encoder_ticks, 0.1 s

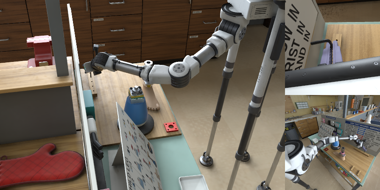R joints -35 73 86 73 -107 -51 49, 896 -191 886, 22 -73 -65, -96 -28 -1, 4. Torso joints 667. Base. Camera 989 1281 1865, -20 -76 -62, -97 23 3
1653,2882,3025,2884,826,1470,2601,4,667,0,0,2048

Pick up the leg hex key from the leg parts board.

1653,2885,3037,2880,815,1480,2608,0,667,0,0,2048
